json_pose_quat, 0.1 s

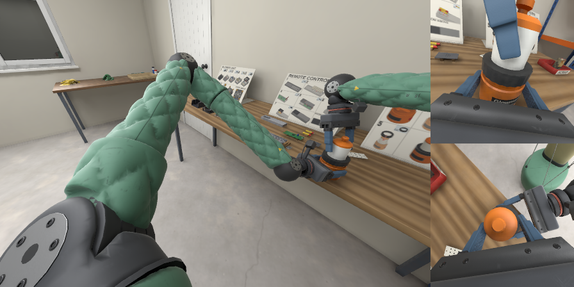R 756 38 118, -29 -35 -89, -77 63 0, 68. L 750 36 42, 84 -52 -17, -53 -85 0, 83. Base. Camera 128 62 426, 62 57 -54, 67 -74 -1
{"right": {"position": [0.756, 0.038, 0.118], "rotation": [0.212, 0.417, -0.879, 0.099], "gripper": 0.068}, "left": {"position": [0.750, 0.036, 0.042], "rotation": [0.178, 0.735, -0.209, 0.620], "gripper": 0.083}, "base": [0.000, 0.000, 0.000]}

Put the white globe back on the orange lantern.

{"right": {"rotation": [0.211, 0.417, -0.879, 0.098], "gripper": 0.094}, "left": {"rotation": [0.178, 0.736, -0.208, 0.619], "gripper": 0.073}}
